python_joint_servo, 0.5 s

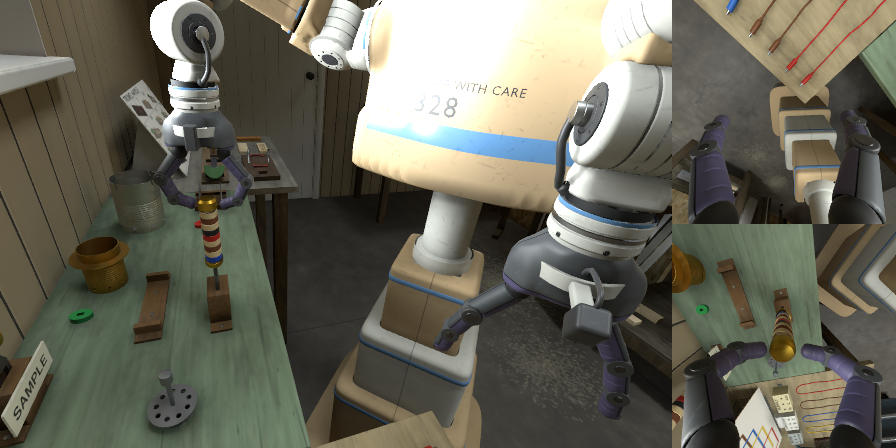R joints 128 46 -130 120 -68 16 38, 342 -330 216, 0 0 -100, -50 87 0, 35, tips 0 -26 130, 0 26 130. L joints 106 10 -105 92 -77 14 -98, 392 117 190, 0 0 -100, 0 -100 0, 126, tips 0 75 146, 0 -74 147. Torso joints 551. Base. Camera 674 32 454, -80 -35 -48, -44 89 8
right.servo_j([2.238, 0.803, -2.262, 2.097, -1.188, 0.281, 0.670])
right.gripper.move(0.035)
right.move_thumb(0.000, -0.026, 0.130)
right.move_index(0.000, 0.026, 0.130)
left.servo_j([1.843, 0.166, -1.840, 1.607, -1.336, 0.247, -1.707])
left.gripper.move(0.126)
left.move_thumb(0.000, 0.075, 0.146)
left.move_index(0.000, -0.074, 0.147)
torso.move(0.551)
base.move(0.000, 0.000, 0.000)

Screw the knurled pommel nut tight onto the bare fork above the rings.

right.servo_j([2.227, 0.809, -2.245, 2.091, -1.203, 0.287, -0.395])
right.move_index(0.000, 0.025, 0.130)
left.servo_j([1.844, 0.167, -1.840, 1.607, -1.337, 0.248, -1.707])
